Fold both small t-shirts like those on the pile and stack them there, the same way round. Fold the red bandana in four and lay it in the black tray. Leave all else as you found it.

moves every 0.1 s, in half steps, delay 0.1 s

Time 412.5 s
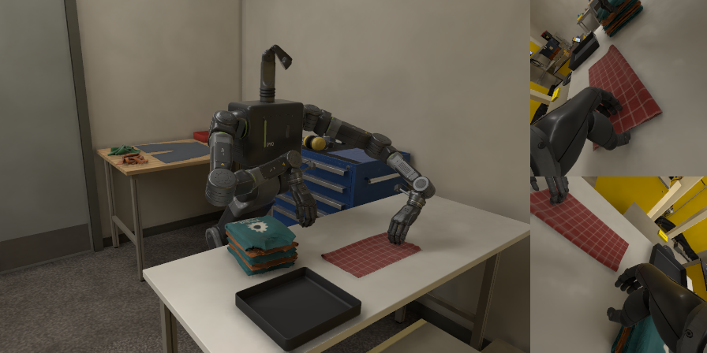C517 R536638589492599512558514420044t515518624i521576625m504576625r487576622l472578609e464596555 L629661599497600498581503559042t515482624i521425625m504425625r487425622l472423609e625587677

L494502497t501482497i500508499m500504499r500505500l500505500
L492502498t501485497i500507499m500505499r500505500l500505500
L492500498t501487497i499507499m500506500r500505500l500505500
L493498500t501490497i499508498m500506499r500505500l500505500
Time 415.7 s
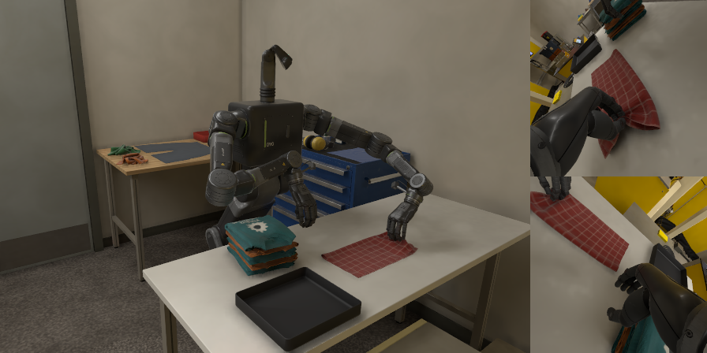C517 R537638589492599512558514420044t515518624i521576625m504576625r487576622l472578609e464596555 L625656595497600498581504559000t517456622i521442625m504444624r487448622l472446609e625585677

L495478499
Le503490498
hold
hold
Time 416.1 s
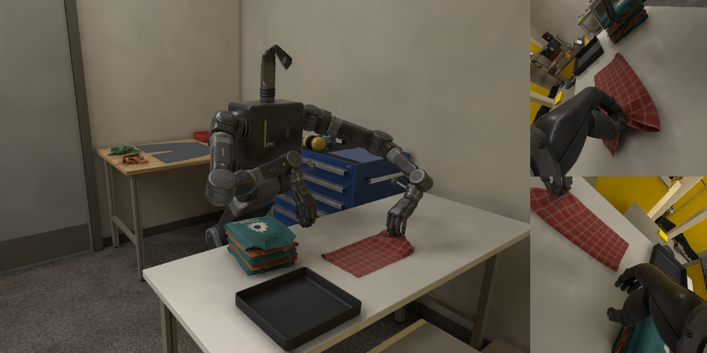C517 R537638589492599512558514420044t515518624i521576625m504576625r487576622l472578609e464597555 L624653595497600498581504559000t517456622i521442625m504444624r487448622l472446609e626583678

hold
hold
L495488499501500497500
L493478495502500496500
L489468493502500496500
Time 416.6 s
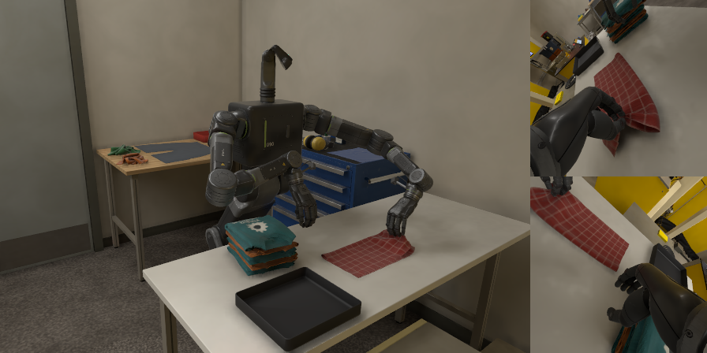C517 R537638589492599512558514420044t515518624i521576625m504576625r487576622l472578609e464597555 L624651595498600498581502559000t517456622i521442625m504444624r487448622l472446609e626582678

L487468494504500495500
L484468493504500495500
L485466490504500495500
L482468489503500494500
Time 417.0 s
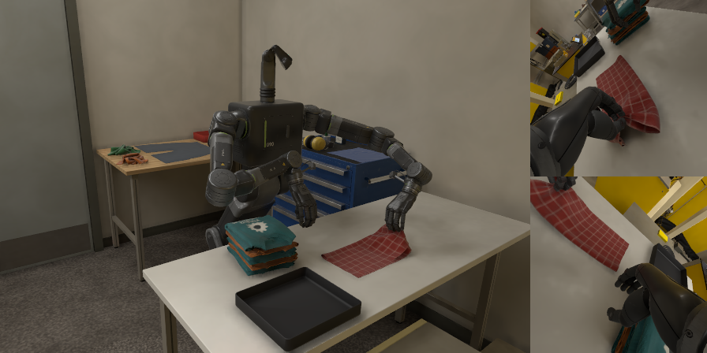C517 R537638589492599512558514420044t515518624i521576625m504576625r487576622l472578609e464597555 L621645593501600501581498559000t517456622i521442625m504444624r487448622l472446609e627579677

L479468487503500494500
L475470484505500493500
L473468481507500492500
L469470478507500489500e498472473
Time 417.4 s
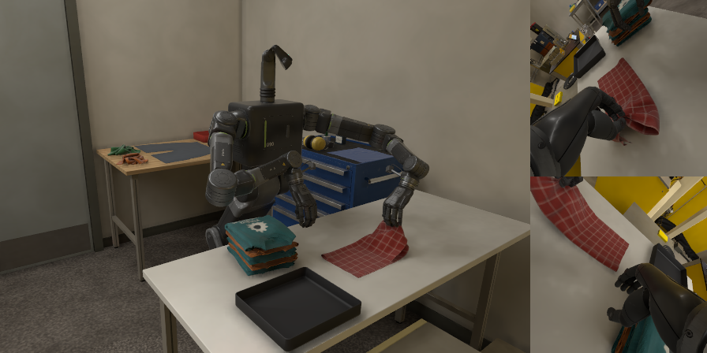C517 R537638589492599512558514420044t515518624i521576625m504576625r487576622l472578609e464597555 L617639590506600505581492559000t517456622i521442625m504444624r487448622l472446609e627575674

L464470477507500489500
L463472475507500489500
L459478473507500489500
L459484473507500489500
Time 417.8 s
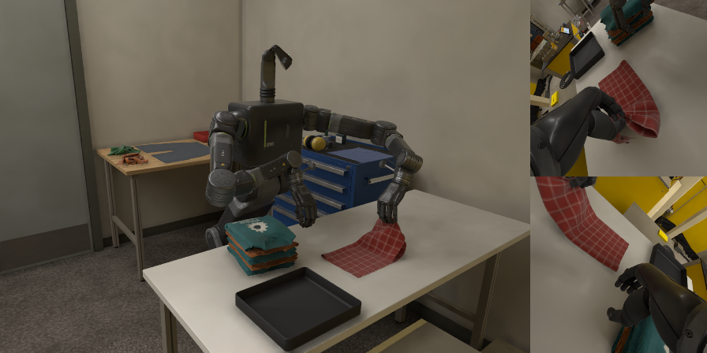C517 R537638589492599512558514420044t515518624i521576625m504576625r487576622l472578609e464597555 L611634585514599510580483558000t517456622i521443625m504444624r487448622l472446609e626570668

L459490473507500489500
L456496472507500489500
L455498470507500489500
L455498470507500489500e476486447
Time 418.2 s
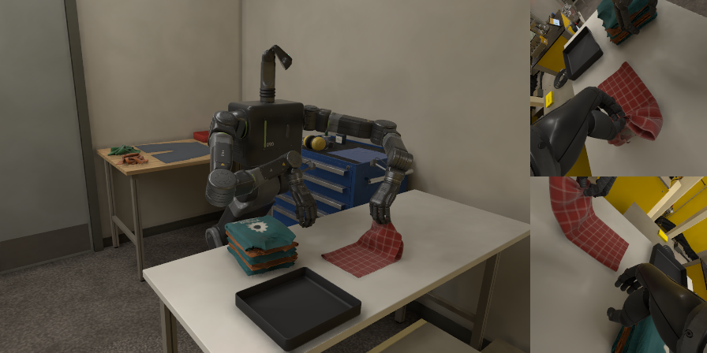C517 R536638589492599512558514420044t515518624i521576625m504576625r487576622l472578609e464597555 L603633580521596515578474557000t517456622i521443625m504444624r487448622l472446609e623568659

L454498469507500489500e474484446
L455498470507500489500
R498498501 L455500470507500489500
L459500473507500489500
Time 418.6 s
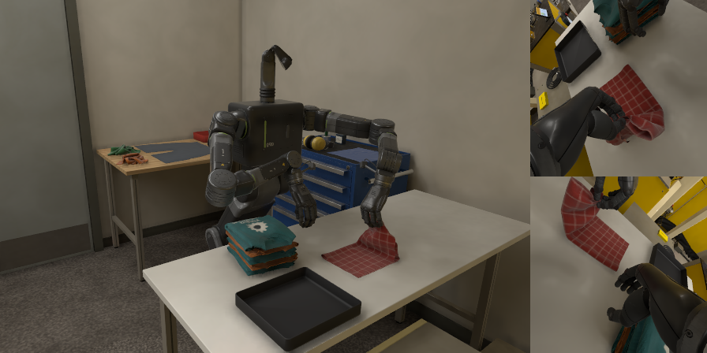C517 R536638589492599512558514420044t515518624i521576625m504576625r487576622l472578609e464597555 L594634573529594521576465555000t517457622i521443625m504444624r487448622l472446609e618566648

L459504473507500492500
L462510474505500493500
L463516475503500494500
L464522477503500494500
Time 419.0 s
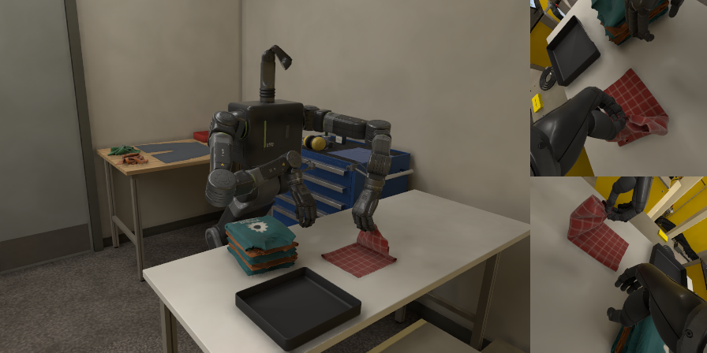C517 R536638588492599512558514420044t515518624i521576625m504576625r487576622l472578609e464597555 L587636568534591525573458554000t517457622i521443625m504444624r487448622l472446609e611567640

L465524479503502494500
L467526479506500494500e460508463
L470524480504500495500
L474524483502500496500
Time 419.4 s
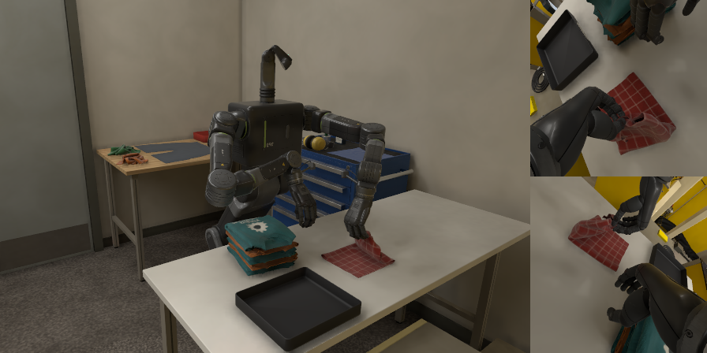C517 R536638588492599512558514420044t515518624i521576625m504576625r487576622l472578609e464597555 L581641563537589528572454552000t517457622i521443625m504444624r487448622l472446609e603569632

L475524484501500497500
L479524487501500497500
L480524489501500497500
L482524489501500497500
